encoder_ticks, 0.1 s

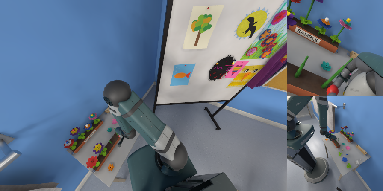R joints -37 45 143 -46 12, 346 242 148, -6 12 -99, 89 45 0, 5, tips 18 32 106, 18 60 108, 7 45 63. Torso joints 811. Base. Camera 15 148 962, 64 -21 -74, -32 -95 0
1628,2559,3675,1528,2189,5,18,32,106,18,60,108,7,45,63,811,0,0,2048

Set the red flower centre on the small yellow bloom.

1546,2491,3659,1615,2199,0,18,37,105,19,55,106,7,45,63,811,0,0,2048
